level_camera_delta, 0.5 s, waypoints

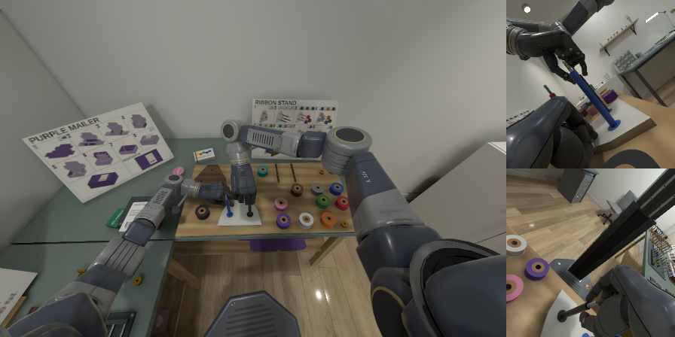R -13 504 326, 0 100 0, 23 0 -97, 7, tips 15 31 124, 16 63 125, 6 44 74, -10 40 66, -21 39 59. L -93 614 366, 65 76 -7, -75 65 9, 0, tips 21 -44 80, 17 -51 125, 6 -44 75, -10 -40 66, -23 -38 59. Base. Camera 641, 0 73 68, 100 0 0

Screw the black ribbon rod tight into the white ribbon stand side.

R500501501500500500493t501506500i500496500m500500500r500500500l500500500 L502513499499499502500t500500500i501505498m500500500r500500500l500500500 B500500500
